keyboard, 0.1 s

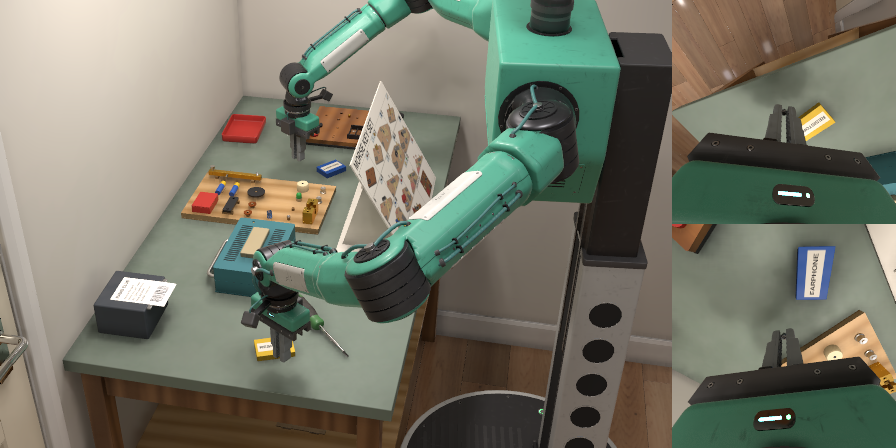R -98 1187 2114, -1 100 0, 74 0 -67, 8. L -103 1186 1348, 0 100 0, -74 0 67, 8. Base. Camera 1245, 0 55 83, 100 0 0

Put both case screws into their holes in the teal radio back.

R> a2 r14 s9 x8 L> a2 r13 w10 x7
